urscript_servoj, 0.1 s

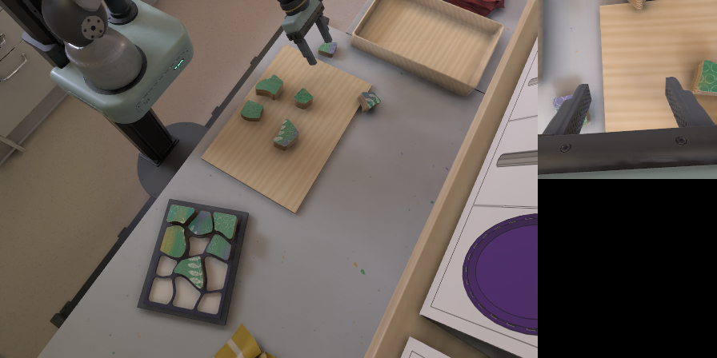R joints -83 40 -40 119 136 -7 97, 454 338 96, 60 0 -80, 1 -100 1, 76. Torso joints 527. Camera 673 -229 758, -20 26 -94, 85 53 -3
servoj([-1.4524, 0.7036, -0.7019, 2.0843, 2.3761, -0.1211, 1.6997])
rq_move(79)
set_torso([0.527])

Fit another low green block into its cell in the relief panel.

servoj([-1.4416, 0.7473, -0.6277, 1.9786, 2.3769, -0.1680, 1.6976])
